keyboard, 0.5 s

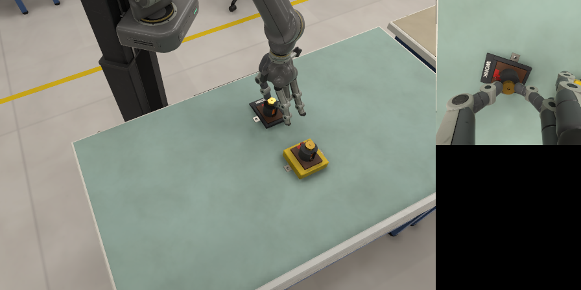R 157 832 720, 0 100 0, 66 0 -75, 20, tips 0 -23 175, 30 102 174, 0 21 177, -30 94 176. Base. Camera 912, -2 84 55, 100 3 0

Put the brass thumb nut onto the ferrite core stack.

> d1 s1 e58 x15
